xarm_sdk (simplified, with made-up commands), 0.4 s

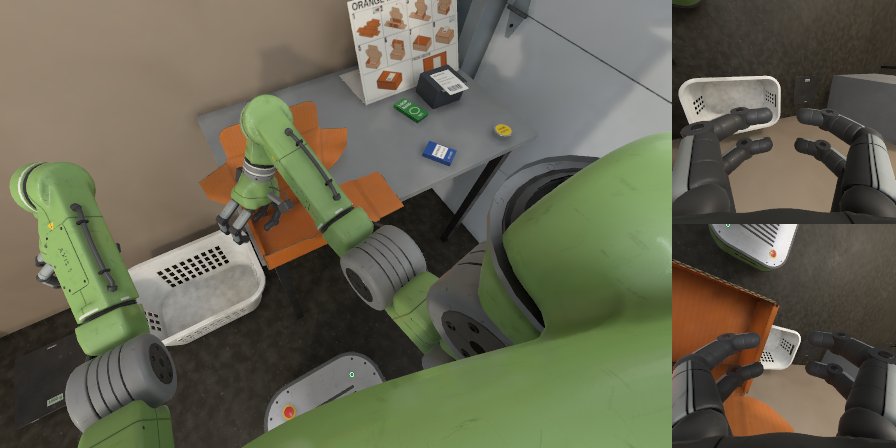R 467 -14 930, -18 40 -90, -37 82 44, 46, tips 19 -31 131, 18 31 131, -18 31 131, -18 -31 131. L 541 323 912, 0 42 -91, 0 91 42, 23, tips 19 20 131, 18 -19 130, -18 -20 130, -18 20 130. Base. Camera 95 -24 1515, 44 -24 -86, -47 -88 1
right.set_servo_cartesian([466.5, -14.0, 929.8, 154.1, 0.1, -155.8])
right.set_gripper_position(311)
right.move_thumb(18.6, -30.8, 130.7)
right.move_index(18.4, 31.3, 130.9)
right.move_middle(-18.4, 31.4, 131.0)
right.move_ring(-18.4, -31.2, 130.7)
left.set_servo_cartesian([541.3, 323.1, 911.6, 155.3, -0.1, -180.0])
left.set_gripper_position(156)
left.move_thumb(18.6, 19.7, 130.6)
left.move_index(18.4, -19.4, 130.3)
left.move_middle(-18.4, -19.9, 130.4)
left.move_ring(-18.4, 19.9, 130.3)
base.move(0.0, 0.0, 0.0)

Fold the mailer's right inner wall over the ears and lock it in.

right.set_servo_cartesian([465.4, -16.6, 930.5, 154.0, 0.2, -155.8])
right.set_gripper_position(313)
right.move_index(18.4, 31.9, 130.9)
right.move_middle(-18.4, 31.2, 131.0)
right.move_ring(-18.4, -31.1, 130.7)
left.set_servo_cartesian([539.7, 320.8, 913.5, 155.0, 0.0, -180.0])
left.move_thumb(18.6, 20.0, 130.3)
left.move_index(18.4, -19.2, 129.6)
left.move_middle(-18.4, -19.8, 130.2)
left.move_ring(-18.4, 20.0, 130.1)
base.move(-11.5, -91.3, 0.1)
